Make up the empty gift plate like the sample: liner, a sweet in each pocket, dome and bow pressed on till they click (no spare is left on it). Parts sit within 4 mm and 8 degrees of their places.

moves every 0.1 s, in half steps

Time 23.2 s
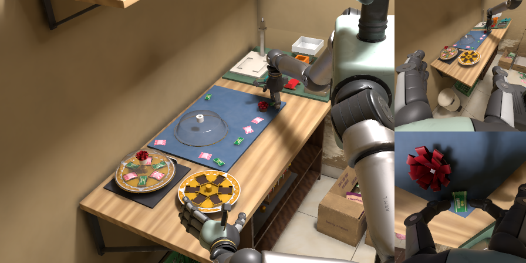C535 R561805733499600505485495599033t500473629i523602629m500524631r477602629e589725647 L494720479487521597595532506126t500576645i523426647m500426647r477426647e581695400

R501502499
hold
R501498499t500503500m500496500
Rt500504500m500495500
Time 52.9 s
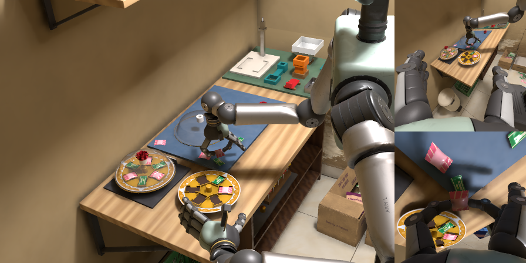C535 R495791627505600503593494536028t500476629i523591638m500521631r477591638e578740612 L494721479487521597595532506126t500576645i523426647m500426647r477426647e581696400

R446502402497494500500
R446502402497494500500
R452504408
R460508422500496500500
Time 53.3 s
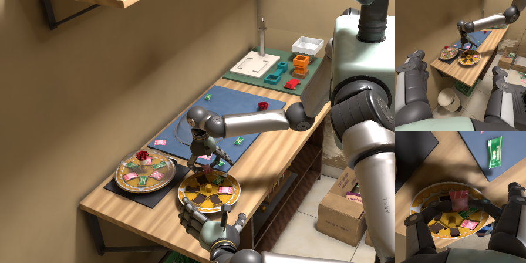C535 R483792607505600502592494540028t500476629i523591638m500521631r477591638e568737603 L494721479487521597595532506126t500576645i523426647m500426647r477426647e581696400

R472512447
R485512470
R496508490500500503500
hold
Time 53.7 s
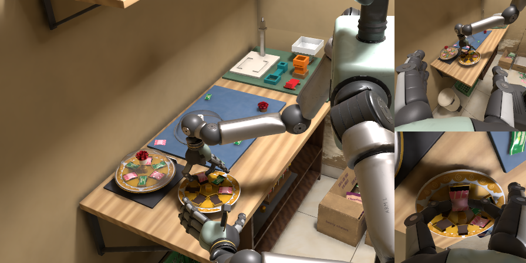C535 R480795600505600502591495541028t500476629i523591638m500521631r477591638e564735598 L494721479487521597595532506126t500576645i523426647m500426647r477426647e581696400

R503500503
hold
hold
hold
R504506502500502500500
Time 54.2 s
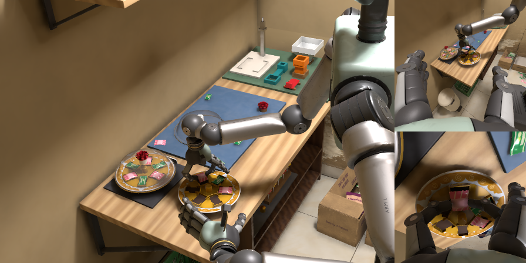C535 R480795601505600502591495541028t500476629i523591638m500521631r477591638e564736598 L494721479487521597595532506126t500576645i523426647m500426647r477426647e581696400

R506514503
R506516503
R504514502m500498499
Rt500501500m500499500
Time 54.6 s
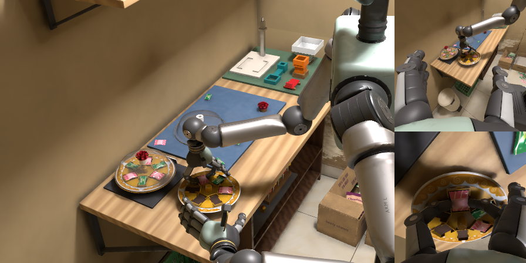C535 R480798601505600502592495540028t500476629i523591638m500521631r477591638e564736596 L494721479487521597595532506126t500576645i523426647m500426647r477426647e581696400

Rt500499500m500501500
R501498501
Rt500498500m500501500
Rt500497500i500503498m500503500r500503498
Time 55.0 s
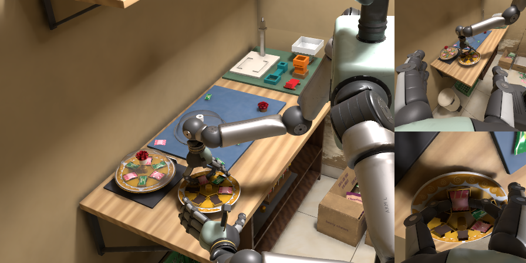C535 R480798601505600502592495540030t500474629i523591638m500522631r477591638e564736596 L494721479487521597595532506126t500576645i523426647m500426647r477426647e581696400

Rt500496500i500507495m500505500r500507495
Rt500497500i500509494r500509494
Ri500507494r500507494
Ri500504496r500504496
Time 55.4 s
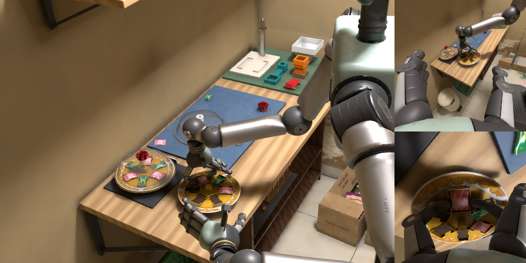C535 R480798601505600502592495540038t500472629i523599632m500527631r477599632e564736596 L494721479487521597595532506126t500576645i523426647m500426647r477426647e581696400

Ri500503497r500503497
Ri500502498r500502498
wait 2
R504484507500502500500i500505495r500502498
R508470520500504500500t500502500m500498500r500506495
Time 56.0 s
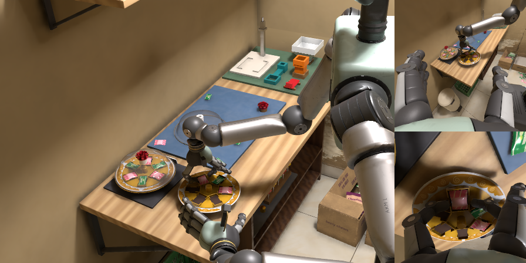C535 R481796602505600502592495539038t500471629i523597634m500527631r477596635e564736597 L494721479487521597595532506126t500576645i523426647m500426647r477426647e581696400

R513470551500514500500i500505495m500497499r500506495
R523478583500526500500t500502500i500503498m500496499r500503497
R530486604499538501500t500499500i500505495m500499500r500503497e517504539
R533492614499544501500t500502499i500504497m500497499r500501499e517502536
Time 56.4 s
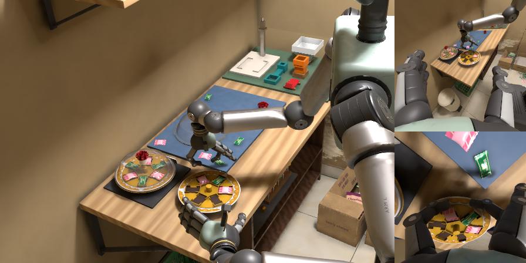C535 R486792620505600501598495517034t500472629i523600632m500524630r477601631e567736605 L494721479487521597595532506126t500576645i523426647m500426647r477426647e581696400

R542496617500546500500t500501500i500504497m500500501r500502498e517500539
R549498610500546500500i500501499m500498500e520500539
R562500606500546500500i500500499m500501501r500501499e527504538
R569500600501546499500i500501499m500501500e534504536
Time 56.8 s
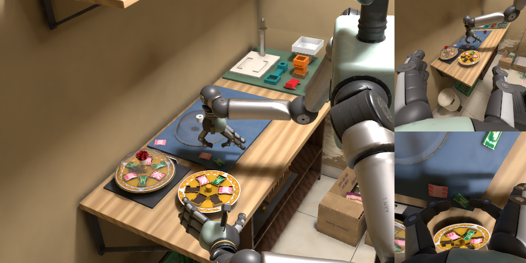C535 R497792644505600499598495483032t500473629i523599632m500523631r477602629e573737613 L494721479487521597595532506126t500576645i523426647m500426647r477426647e581696400

R579500596501546499500t500501500i500504496
R584504589500544500500i500504496
R574516576500538500500
R560526561501532499500i500502498
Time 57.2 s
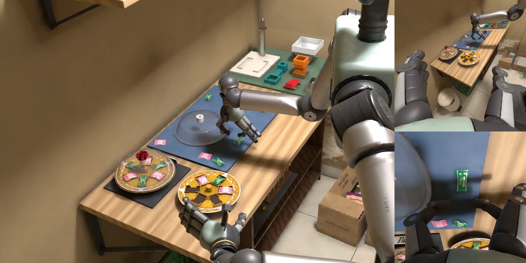C535 R514795662504600497588495453033t500474629i523599632m500524631r477603629e581738619 L494720479487521597594532506126t500576645i523426647m500426647r477426647e581696400

R537532536501518499500
R515530516500506500500
R506518503500502500500
hold
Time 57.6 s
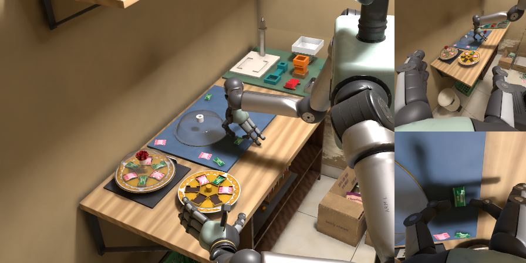C535 R517800666504600497585495448033t500474629i523599632m500524631r477603629e581739617 L493721479487521597595532506126t500576645i523426647m500426647r477426647e581696400

hold
hold
R501500501
hold
R500500500
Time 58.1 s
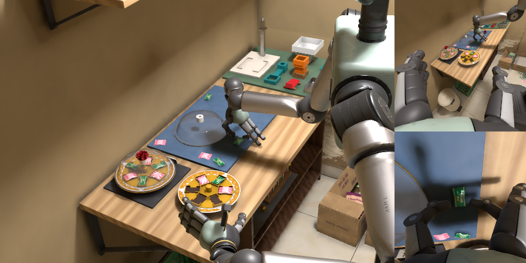C535 R517800666504600497585495448033t500474629i523599632m500524631r477603629e581739617 L494721479487521597595532506126t500576645i523426647m500426647r477426647e581696400

R500510500
R501520499500498500500
R501522499
R503518500
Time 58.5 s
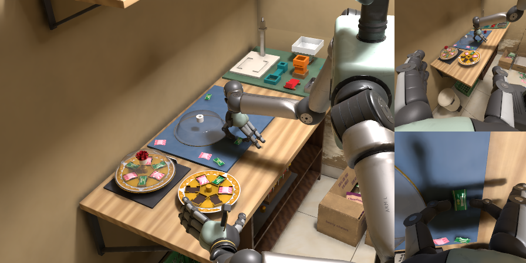C535 R517804665504600497586495448033t500474629i523599632m500524631r477603629e579739614 L494721479487521597595532506126t500576645i523426647m500426647r477426647e581696400

R503510500
hold
hold
Rt500502500i500504497m500498500
Rt500505500m500495500
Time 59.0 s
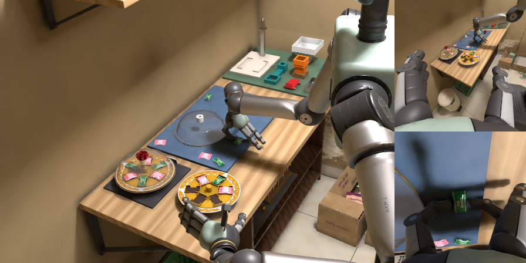C535 R517805665504600497586495448031t500475629i523600631m500523631r477603629e578739614 L494721479487521597595532506126t500576645i523426647m500426647r477426647e581696400

hold
Rt500504500m500495500
Rt500503500m500495500
Rm500495500
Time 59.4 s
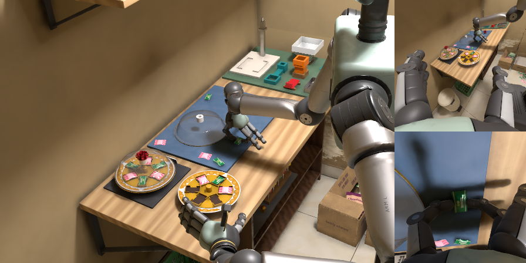C535 R517805665504600497586495448022t500479629i523602629m500518631r477603629e578739614 L494721479487521597595532506126t500576645i523426647m500426647r477426647e581696400

Rt500499499m500499499
Rt500500499i500497503m500498499r500496503
Ri500495504m500498498r500495505
Rt500502500i500495504m500497499r500495504
